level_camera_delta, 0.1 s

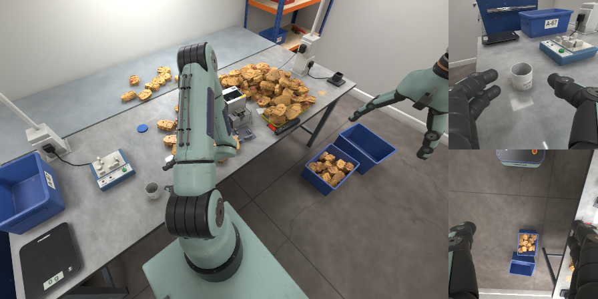R 454 394 354, 0 100 0, -62 0 78, 152, tips 0 -92 177, 15 90 178, -15 90 178. L -238 734 394, -88 35 -31, -33 -1 94, 82, tips 0 53 177, 15 -51 178, -15 -51 178. Camera 827, 0 80 60, 100 0 0

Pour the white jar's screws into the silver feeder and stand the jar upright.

R500500499 L491521496497500506501t500500500i500500499m500500499
